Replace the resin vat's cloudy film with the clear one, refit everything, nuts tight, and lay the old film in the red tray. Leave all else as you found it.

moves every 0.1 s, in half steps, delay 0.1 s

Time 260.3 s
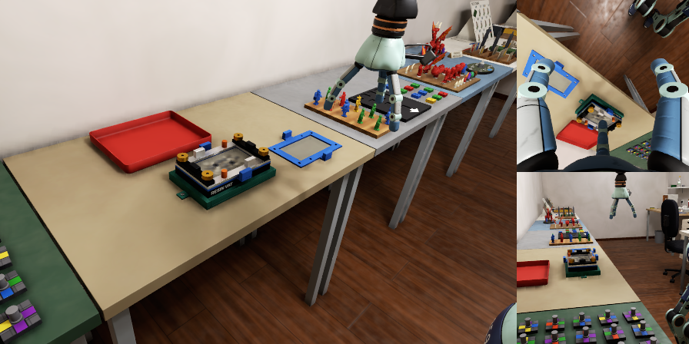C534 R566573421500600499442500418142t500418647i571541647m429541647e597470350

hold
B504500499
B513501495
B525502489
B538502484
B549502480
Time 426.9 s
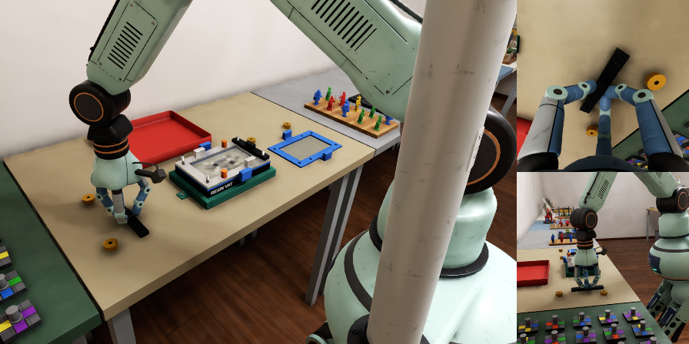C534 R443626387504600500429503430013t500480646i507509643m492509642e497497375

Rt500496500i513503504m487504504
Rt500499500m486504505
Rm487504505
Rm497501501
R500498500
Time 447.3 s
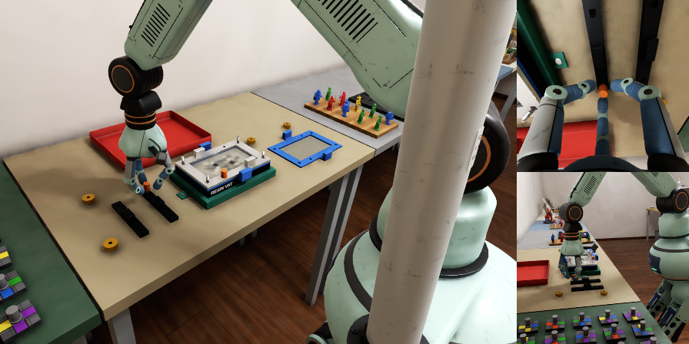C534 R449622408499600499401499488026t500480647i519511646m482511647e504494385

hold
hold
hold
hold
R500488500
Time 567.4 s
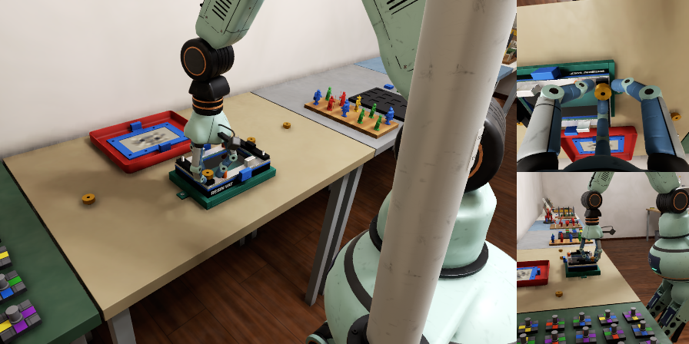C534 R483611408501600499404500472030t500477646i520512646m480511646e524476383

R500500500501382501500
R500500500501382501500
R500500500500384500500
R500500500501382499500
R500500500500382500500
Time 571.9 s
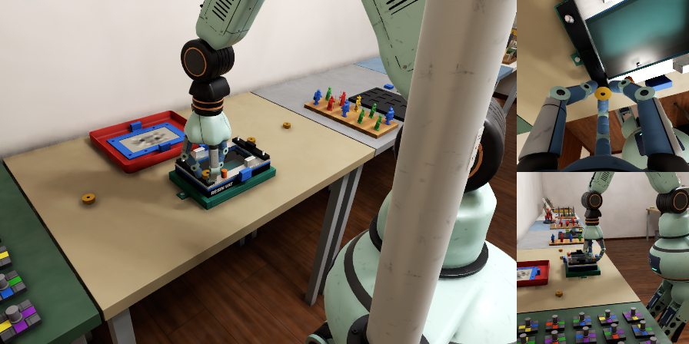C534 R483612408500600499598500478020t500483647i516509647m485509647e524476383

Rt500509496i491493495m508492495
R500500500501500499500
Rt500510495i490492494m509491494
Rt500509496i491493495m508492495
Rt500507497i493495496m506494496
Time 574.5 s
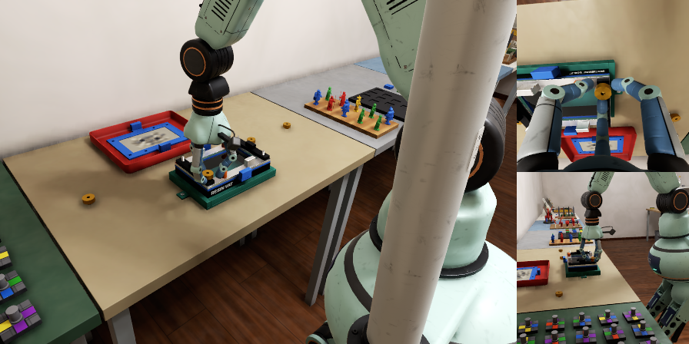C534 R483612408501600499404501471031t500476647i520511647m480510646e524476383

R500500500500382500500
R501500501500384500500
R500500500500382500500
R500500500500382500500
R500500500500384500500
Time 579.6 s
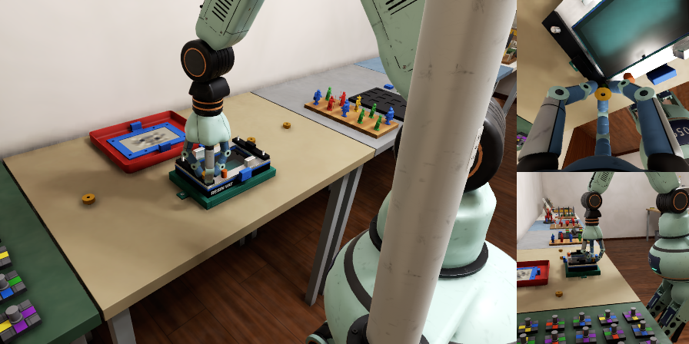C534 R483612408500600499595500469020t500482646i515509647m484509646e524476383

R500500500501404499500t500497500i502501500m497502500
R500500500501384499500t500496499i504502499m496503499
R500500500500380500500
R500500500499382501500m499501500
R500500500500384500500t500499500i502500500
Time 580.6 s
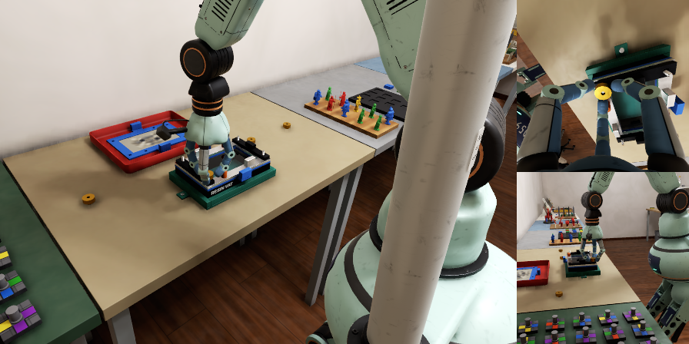C534 R483612408501600500494500600030t500477646i520512646m480511646e524476383

R500500500500380500500
R500498500500384500500
R500500500500384500500
R500500500500384500500
R500500500500380500500
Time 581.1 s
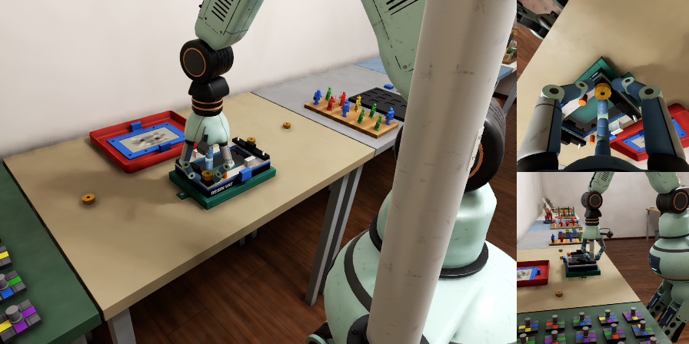C534 R483612408501600500408501538031t500477646i521512647m480511646e524476383

R500500500500382500500
R500500500500382500500
R500502500500380500500m499502501
R500500500500380500500
R500500500500382500500
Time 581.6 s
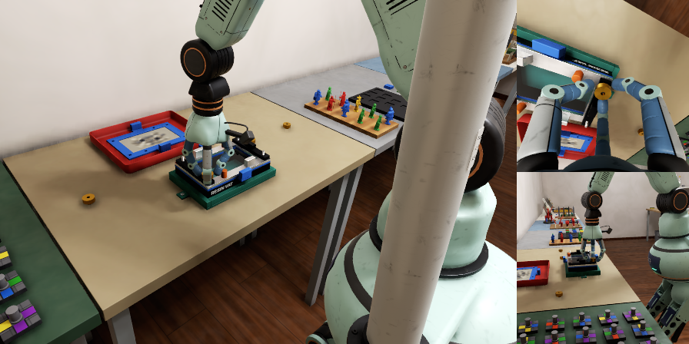C534 R483612408501600499434500425031t500477646i521512647m480512647e524476383

R500500500500384500500
R500500500500382500500
R500500500501384501500
R500500500501382501500
R500500500500390500500
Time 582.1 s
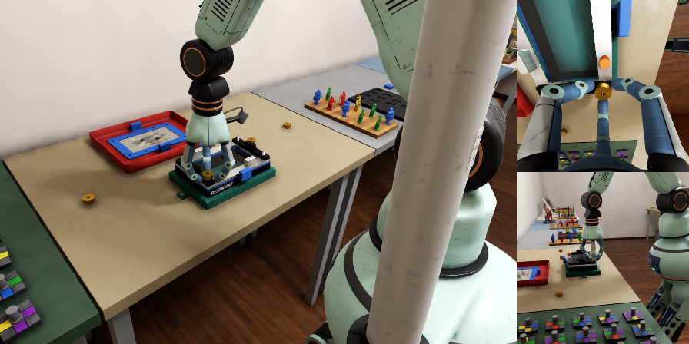C534 R483612408501600499528499404031t500477646i521512647m480512647e524476383

R500500500500432500500
R500500500500478500500
hold
hold
R499500499500502500500t500504501i495497500m505497500
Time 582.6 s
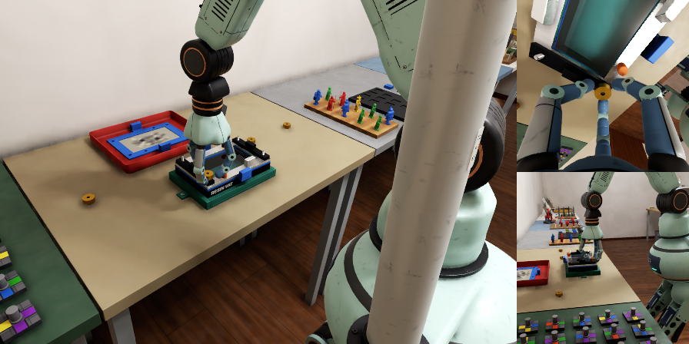C534 R483612408501600499573499431031t500477646i521512647m480512647e524476383

hold
R500500500500504500500t500504500i495497499m505496499
Rt500506500i495497500m505496500
R500500500500504500500t500502499i498499499m502498499
R500500500500512500500t500506497i492495496m509495495
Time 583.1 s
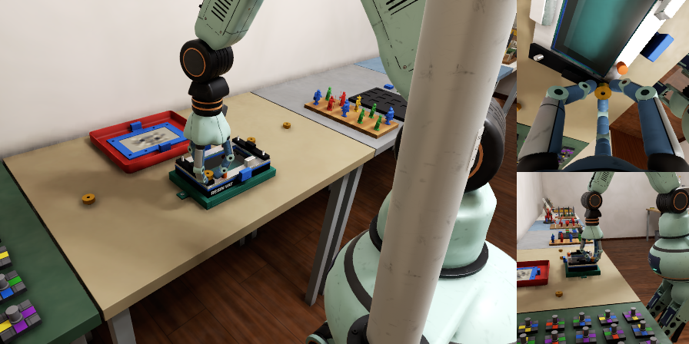C534 R483612408501600499571499430022t500481647i517510647m484509648e524476383

R500502500500550500500t500511494i486492491m515492491
R500502500500590500500t500513494i482491490m517490490
R500500500500608500500t500513494
R500500500500610500500
R500500500500612500500
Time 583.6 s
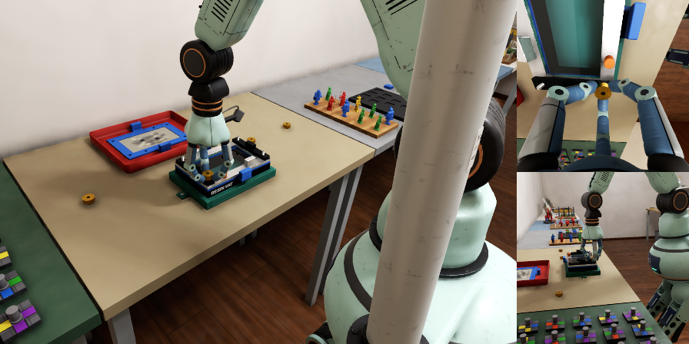C534 R483612408500600499521499402019t500482646i516508646m485509646e524476383

R501500499500614500500
R501500499499614499500
R501500499499612499500
R501500499500612500500
R500500497500612500500
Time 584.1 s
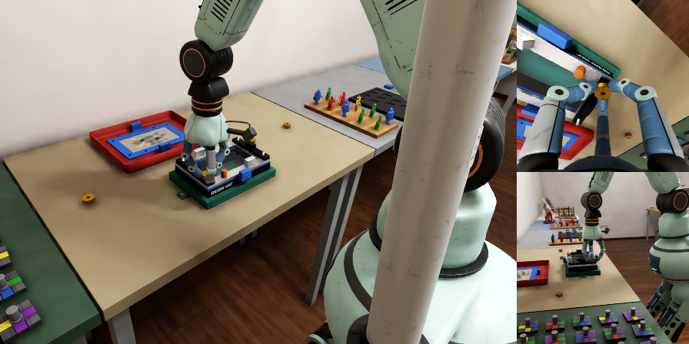C534 R483612408501600500418500443019t500482646i516508646m485509646e524476383

R500500497500612500500
R499500499500614500500
R499500499500612500500
R500500500499612501500
R499500499499614501500
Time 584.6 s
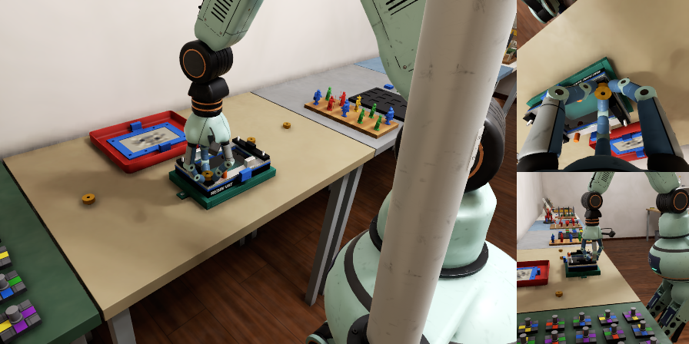C534 R483612408501600500407501535019t500482646i516508646m486509646e524476383

R499500499500612500500
R499500499500612500500t500511495i483494492m513490492
R499500499500614500500t500513494i482494491m515490491
R499500501500614500500i479497491m513487491
R499500501500614500500t500512494i478502491m512483491
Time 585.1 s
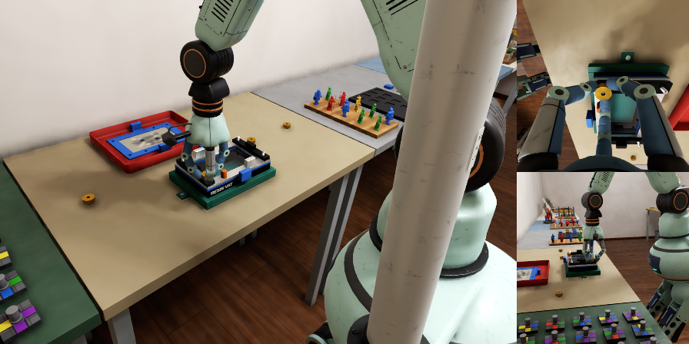C534 R483612408501600500486500599020t500483646i518503646m488513646e524476383

R499500501500614500500i479504492m509480491
R501500501500614500500i479505492m509479491
R501500501500614500500i479507492m508478491
R503500500500608500500m507476491
R503500500500568500500
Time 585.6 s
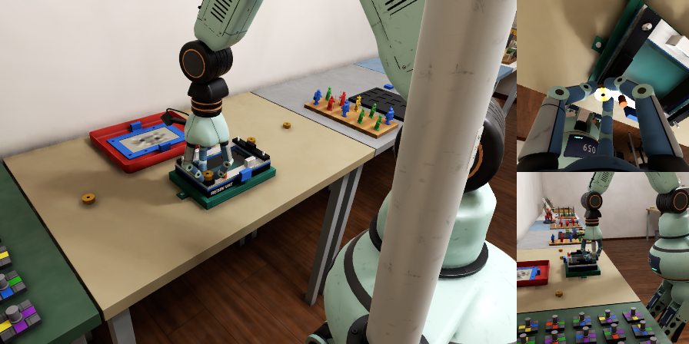C534 R482612408501600500580500560019t500483646i516501645m491517646e524477383

Rt501512494i484505494
hold
hold
Rt500507497i493500497m503487496
R502500493t500501500i500499500m501500500
Rt500498500i502501500m498501500
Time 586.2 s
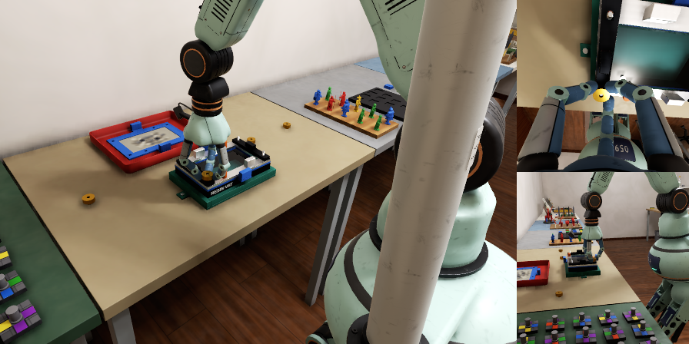C534 R483612409500600500594500534018t500482646i514504645m492516645e524477383

Rt500496500i502503500m495501500
Rt500494500i504506500m491501501
Rt500495500i505507501m489498501
R500500500i505507501m491496501
Ri502504501m495495500
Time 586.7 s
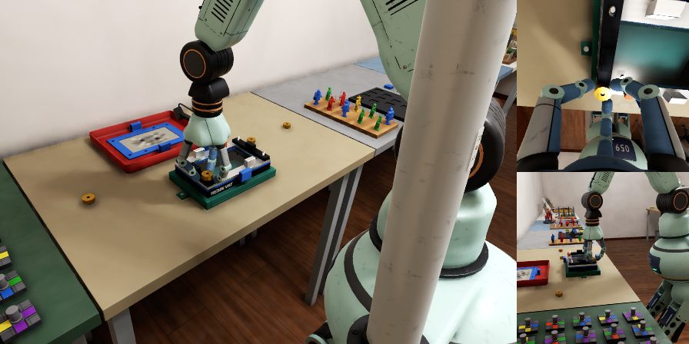C534 R483612408501600500594500533032t500476646i520510646m482517646e524476383

Ri500501500
hold
Ri500499500
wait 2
R500486500t500502499i498499499m502498499
R501472504500498500500t500506498i492496497m507495497
R510474526500482500500t500502500i497499499m502498499
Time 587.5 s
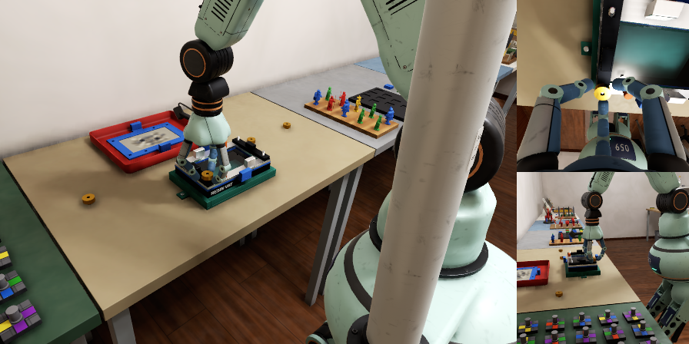C534 R483611408501600500594500534033t500476646i521512646m479513646e525476383

R518482553500464500500t500505498i493496497m507496497
R527490578500446500500t500497501i504502502m496502502
R531496595500432500500
R536500604500426500500t500496502
R538500606501424499500
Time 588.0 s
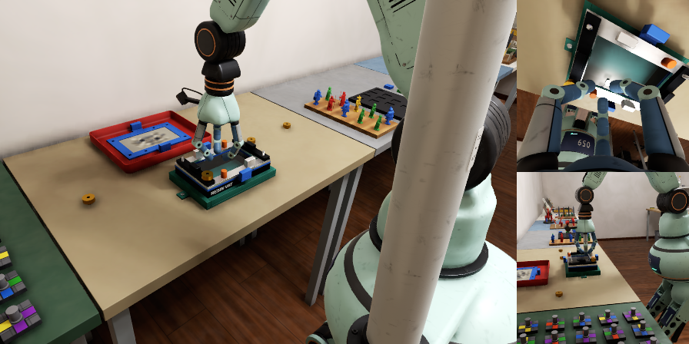C534 R488607424500600499575501567027t500478646i518511646m482511646e529476388

R535500603501424499500
R535500603501424499500
R535500603501426499500
R536500604501424499500
R535506603500424500500
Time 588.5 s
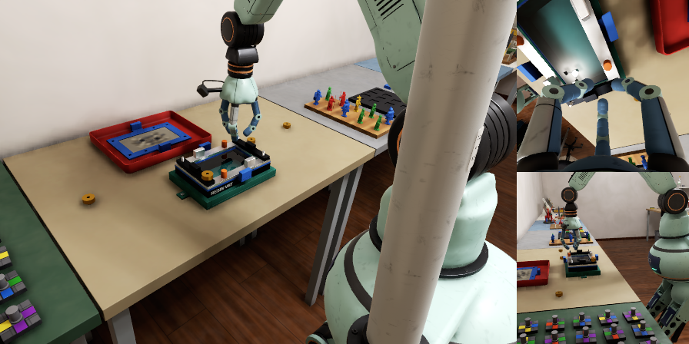C534 R498607453501600499513501599032t500476647i520512646m480512646e532482401

R534514598501426501500
R528538582503428500500
R522562564501432499500
R512566538501444499500
R503554513503460500500
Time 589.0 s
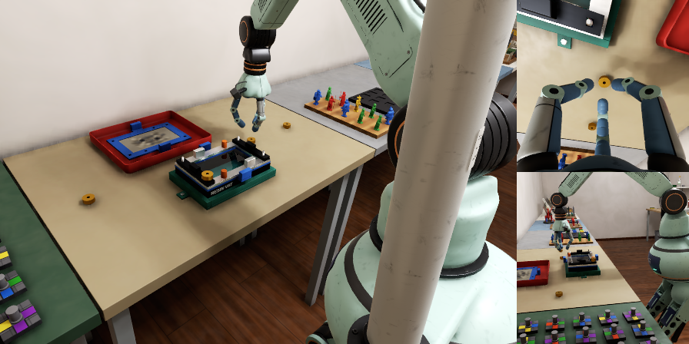C534 R507615477501600499446502584032t500476647i520512646m480512646e533496417

R501530501501478501500
hold
hold
hold
hold
hold
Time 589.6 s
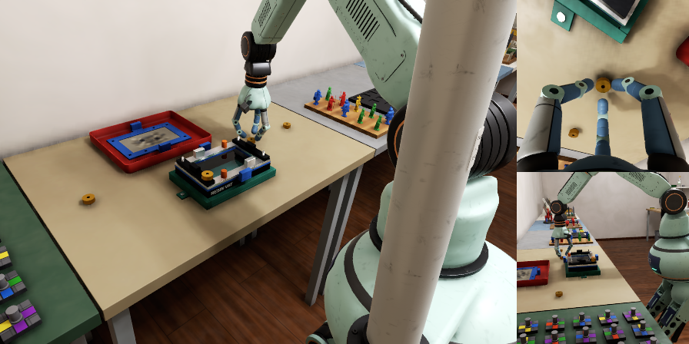C534 R507622479500600499431501572032t500476647i520512646m480512646e533501420

hold
R500510500501512499500
R500520500501522499500
R500522500500516500500
R500520500
R500512500
